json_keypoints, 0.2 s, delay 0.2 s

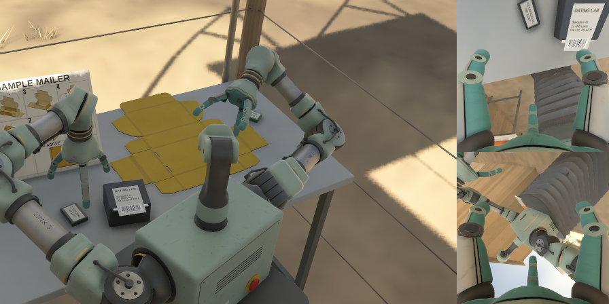R 281 -346 339, -21 87 -45, -88 -37 -30, 142, tips 0 -82 147, 71 41 147, -71 41 147. L 453 -5 227, 0 0 -100, 0 -100 0, 142, tips 0 82 147, 71 -41 147, -71 -41 147. Base. Camera -505 710 1291, 46 -64 -62, -75 -65 12
{"right": {"points": [306.3, -449.8, 393.3, 352.4, -315.7, 363.7, 210.0, -375.7, 314.6], "thumb": [0.0, -81.8, 146.7], "index": [70.8, 40.8, 146.7], "middle": [-70.7, 40.8, 146.7]}, "left": {"points": [452.7, -5.5, 347.2, 452.6, -86.3, 227.1, 452.5, 75.8, 227.4], "thumb": [0.0, 82.0, 146.6], "index": [71.1, -41.0, 146.5], "middle": [-71.1, -41.0, 146.5]}, "base": [0.0, 0.0, 0.000]}

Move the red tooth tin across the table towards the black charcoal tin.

{"right": {"points": [313.5, -468.8, 352.8, 364.3, -350.1, 287.2, 208.5, -394.9, 285.8], "index": [70.7, 40.8, 146.8], "middle": [-70.7, 40.8, 146.8]}, "left": {"points": [452.3, -5.4, 346.9, 452.4, -86.4, 226.8, 452.3, 75.7, 227.0]}}
